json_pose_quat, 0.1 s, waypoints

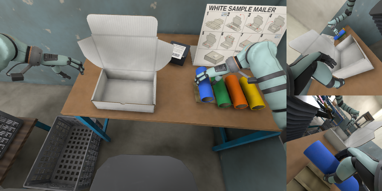R 490 -267 887, 1 8 -100, 6 99 8, 46, tips 13 10 104, 18 69 105, 3 69 105. L 468 292 961, 8 -19 -98, -34 92 -21, 44, tips 13 -11 104, 18 -68 105, 3 -68 105. Base. Head 2 50. Camera 143 2 1336, 53 2 -85, 3 -100 0
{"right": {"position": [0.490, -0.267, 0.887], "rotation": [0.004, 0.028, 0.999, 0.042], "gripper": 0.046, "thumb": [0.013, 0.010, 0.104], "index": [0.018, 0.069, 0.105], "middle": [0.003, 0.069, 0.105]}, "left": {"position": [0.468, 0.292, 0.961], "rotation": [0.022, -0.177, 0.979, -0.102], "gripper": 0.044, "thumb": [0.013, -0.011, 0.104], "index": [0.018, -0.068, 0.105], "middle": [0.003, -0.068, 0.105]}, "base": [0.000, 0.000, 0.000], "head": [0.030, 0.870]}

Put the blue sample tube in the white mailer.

{"right": {"position": [0.486, -0.241, 0.893], "rotation": [0.003, 0.024, 0.999, 0.044], "gripper": 0.032, "thumb": [0.014, 0.024, 0.102], "index": [0.018, 0.060, 0.104], "middle": [0.003, 0.064, 0.104]}, "left": {"rotation": [0.022, -0.177, 0.978, -0.104]}, "base": [0.000, -0.001, 0.001]}
